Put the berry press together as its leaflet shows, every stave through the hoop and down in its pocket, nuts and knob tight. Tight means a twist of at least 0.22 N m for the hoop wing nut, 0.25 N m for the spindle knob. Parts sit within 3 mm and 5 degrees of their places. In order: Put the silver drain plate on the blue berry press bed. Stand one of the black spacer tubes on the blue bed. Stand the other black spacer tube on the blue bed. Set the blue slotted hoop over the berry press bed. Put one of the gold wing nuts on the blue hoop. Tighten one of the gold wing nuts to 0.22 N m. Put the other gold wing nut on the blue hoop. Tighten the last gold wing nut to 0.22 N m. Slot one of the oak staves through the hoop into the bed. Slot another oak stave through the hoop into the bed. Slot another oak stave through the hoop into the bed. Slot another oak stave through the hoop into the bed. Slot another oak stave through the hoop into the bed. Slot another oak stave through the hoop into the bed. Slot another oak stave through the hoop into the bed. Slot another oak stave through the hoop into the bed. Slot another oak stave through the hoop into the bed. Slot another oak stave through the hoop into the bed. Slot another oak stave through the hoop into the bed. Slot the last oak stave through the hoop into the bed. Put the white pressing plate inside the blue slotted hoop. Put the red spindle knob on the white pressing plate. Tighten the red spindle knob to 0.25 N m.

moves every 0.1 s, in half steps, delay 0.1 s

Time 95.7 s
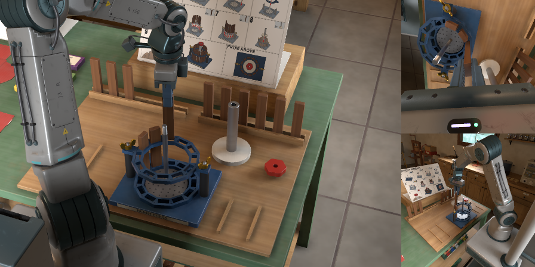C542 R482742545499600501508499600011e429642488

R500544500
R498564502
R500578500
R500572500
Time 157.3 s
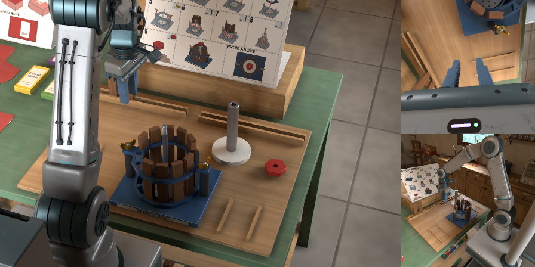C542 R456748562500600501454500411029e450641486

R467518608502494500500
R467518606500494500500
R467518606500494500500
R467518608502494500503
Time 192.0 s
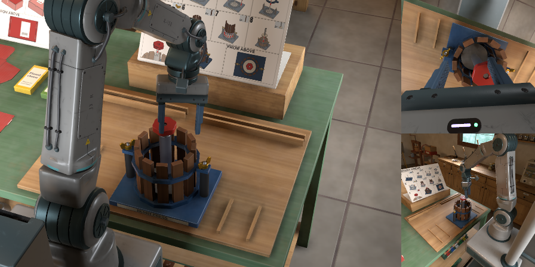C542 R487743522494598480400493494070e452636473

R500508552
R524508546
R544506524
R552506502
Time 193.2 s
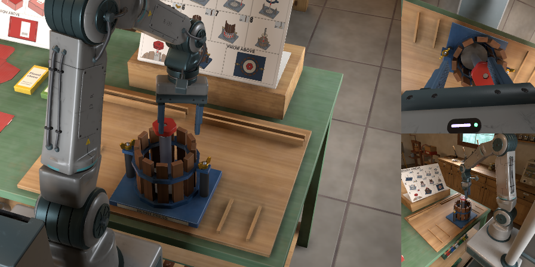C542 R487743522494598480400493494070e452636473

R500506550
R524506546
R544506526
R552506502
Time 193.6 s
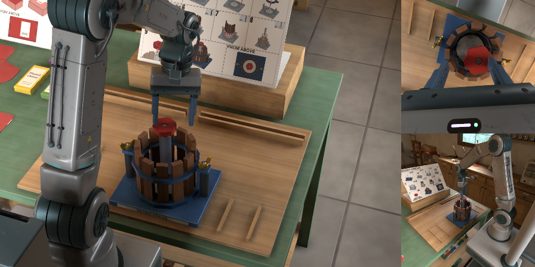C542 R486743531494598479400493493071e453638479

R546506474
R530506454
R502506448
R476506454
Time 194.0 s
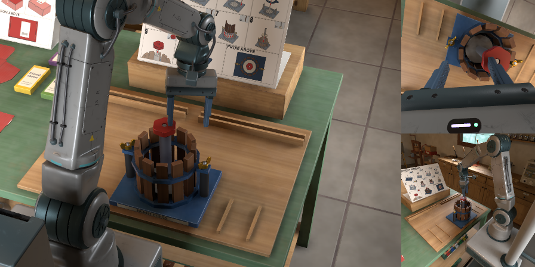C542 R494743527494598480400492494071e455638477

R456506474
R448506498
R456506526
R472506544
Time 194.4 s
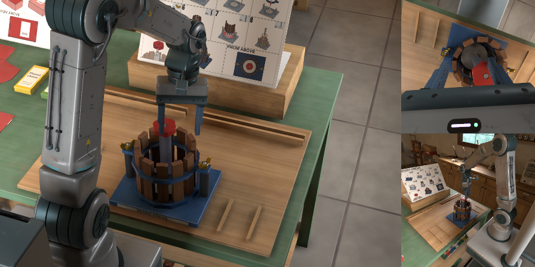C542 R487744522494598480400493494070e453636473

R500506550
R526506546
R544506526
R552506502
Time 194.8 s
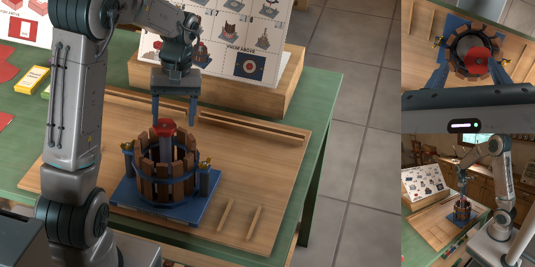C542 R486744531494598479400493493071e454638479

R544506476
R530506456
R502506448
R476506452
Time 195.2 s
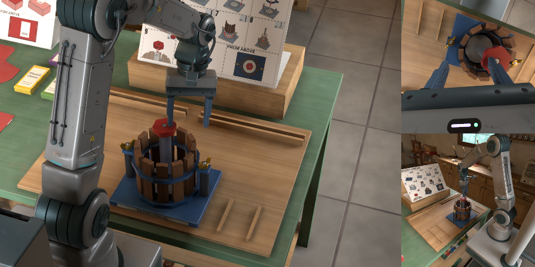C542 R494744528494598480400492494071e456639479

R456506474
R448506498
R456506526
R472506544
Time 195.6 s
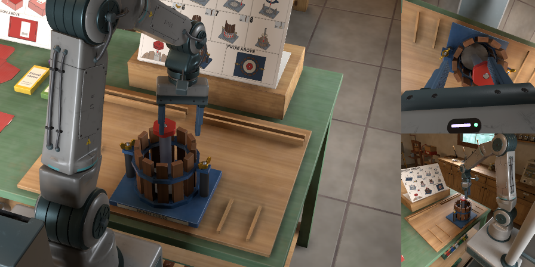C542 R486744523494598480400493494070e452636474

R500506550
R524506546
R544506526
R552506502
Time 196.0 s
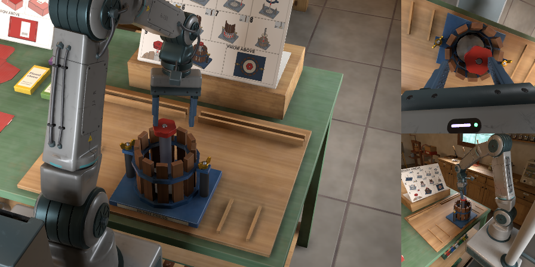C542 R486744531494598479401492493071e454638480

R544506476
R528506456
R502506448
R476506452
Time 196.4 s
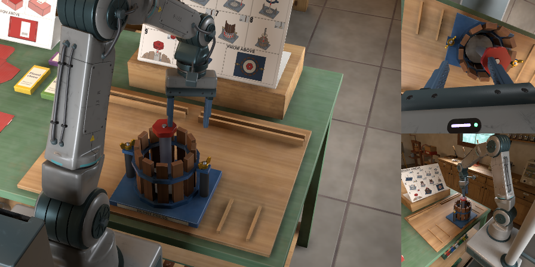C542 R494744528494598480400492494070e456639479

R456506474
R448506498
R454506522
R468506543
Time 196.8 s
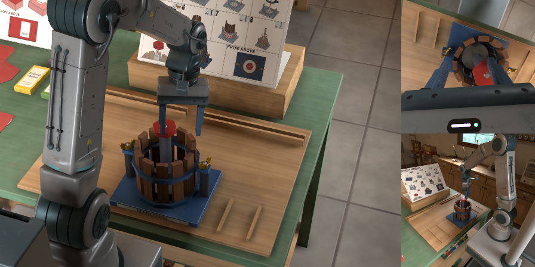C542 R488744523495598480400493494069e453636474

R496508552
R516508554e504516543
R519508538
R513506517
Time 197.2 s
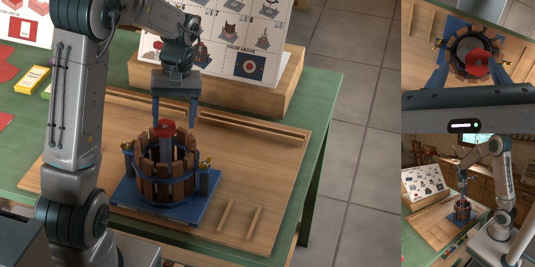C542 R486744530494597478401492493070e454638480

hold
hold
R498498502506506495504
R490492497513512493506
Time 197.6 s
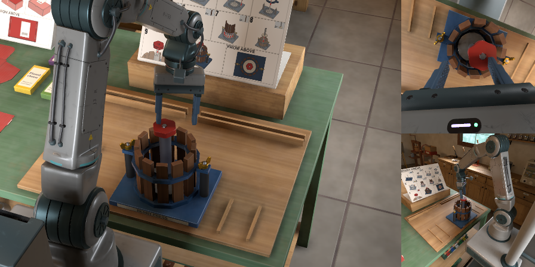C542 R487744532494598479401492493072e453639481

R479492490519520492500
R473492486523524492500
R473498486523524492500
R477506488521522492500
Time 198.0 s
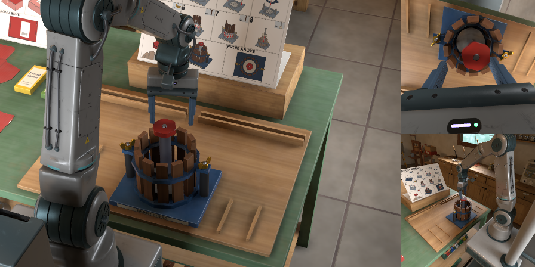C542 R483743531496599490400497504077e450636473

R487520491513514493500
R494530496
R500526500
R500514500
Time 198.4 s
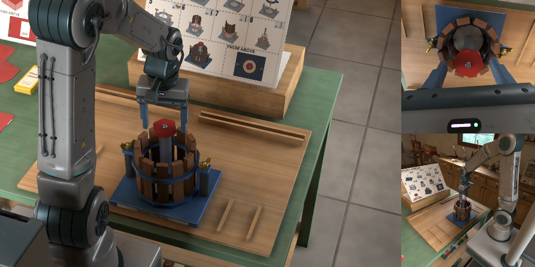C542 R480747529501600500401500515077e448634467

hold
hold
R500500502500500500469
R500500500
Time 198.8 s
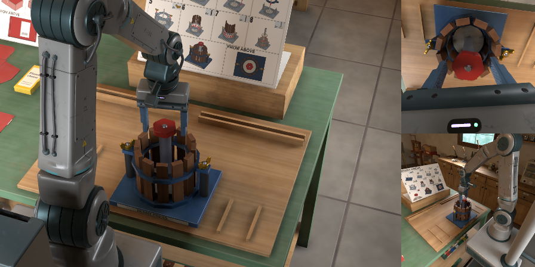C542 R480748529500600500401500515077e449634468

hold
hold
R502500500500502500500
R502500500500516500500
R502500500500530500490
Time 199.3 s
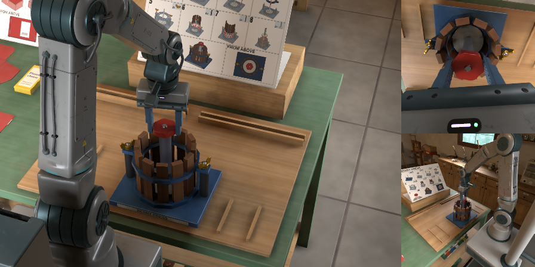C542 R480748529500600500401500515053e449634468

R500500500500540500500
R500500500500542500500
R500500500500530500500
hold
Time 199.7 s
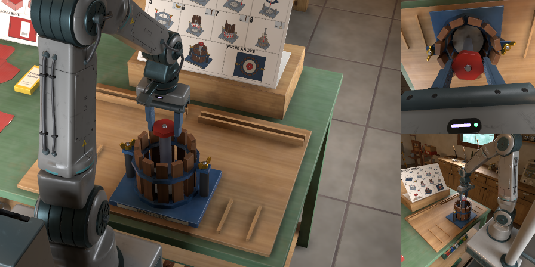C542 R480748529500600500407500537053e448634468

hold
R500500500500508500517
hold
hold
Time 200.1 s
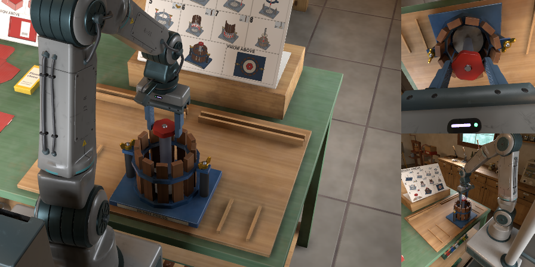C542 R480748529500600500408500539070e448634468

hold
R500496500
R500478500
R500454498502500500503
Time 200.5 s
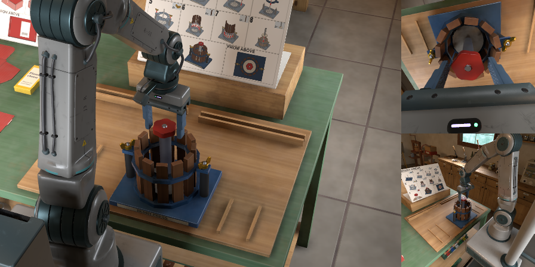C542 R480748529500600500409500541070e448634468

R500428496
R497410492500500500506
R495400490
R493404485
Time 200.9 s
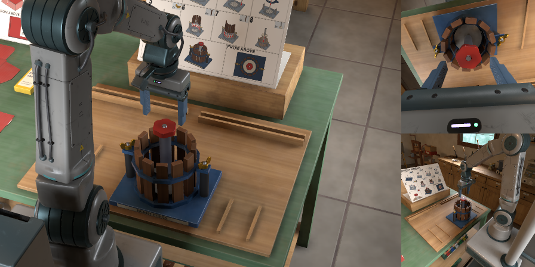C542 R480735528500600501409500541078e446633459

R495420488
R495442492
R498470496
R498490498500500500503
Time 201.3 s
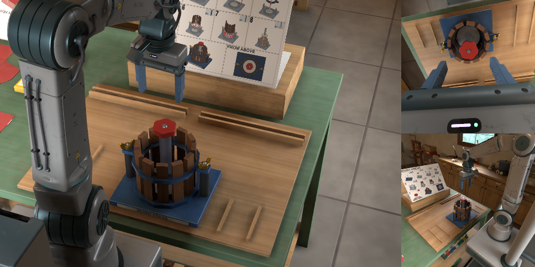C542 R479717526500600501409500541078e444632449

hold
hold
hold
hold
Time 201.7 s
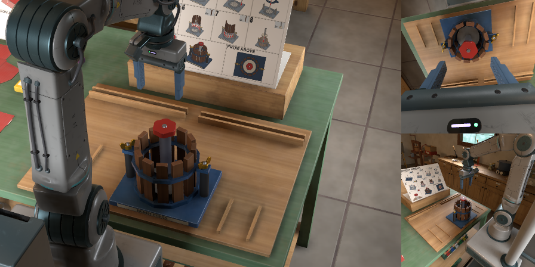C542 R478717525500600501409500541081e444632448

hold
hold
hold
hold
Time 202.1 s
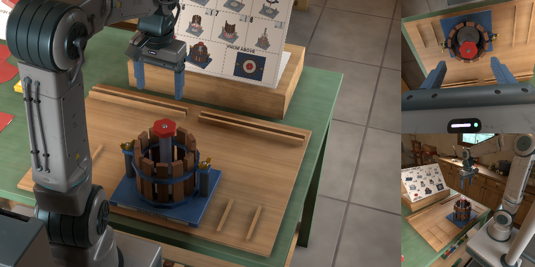C542 R478717525500600501409500541081e444632448

hold
hold
hold
hold
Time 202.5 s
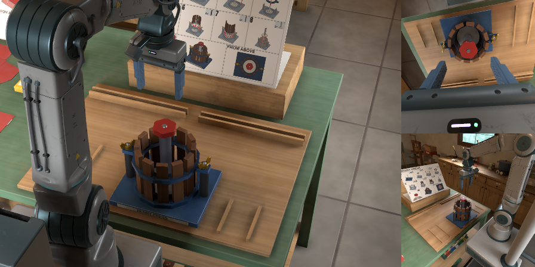C542 R478717525500600501409500541081e444632448

done
